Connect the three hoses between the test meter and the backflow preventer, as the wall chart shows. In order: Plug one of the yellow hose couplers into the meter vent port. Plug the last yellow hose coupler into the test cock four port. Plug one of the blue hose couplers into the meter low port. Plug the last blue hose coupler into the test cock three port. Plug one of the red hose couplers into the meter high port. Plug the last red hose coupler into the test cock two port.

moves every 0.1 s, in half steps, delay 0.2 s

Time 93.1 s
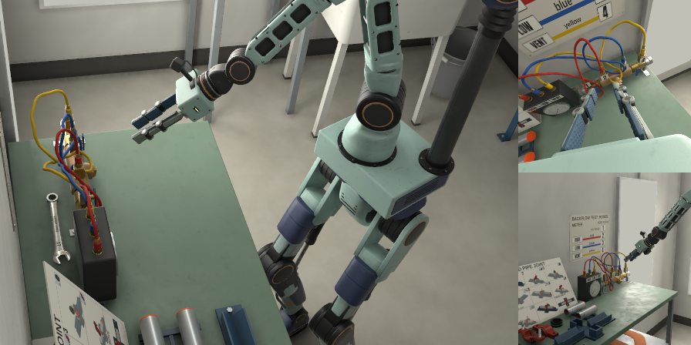C546 R476805573426566490488502599038e587697594

hold
hold
hold
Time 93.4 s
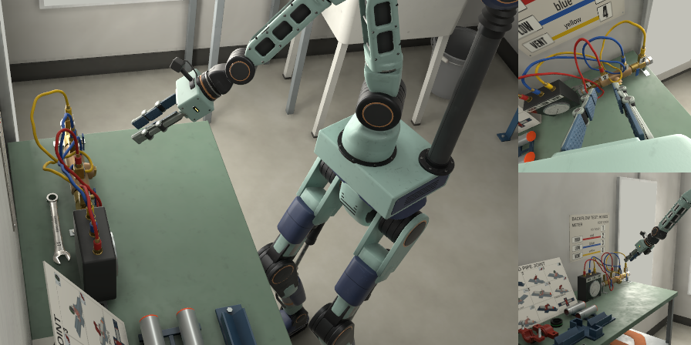C546 R476805573426566490488502599038e587697594

done
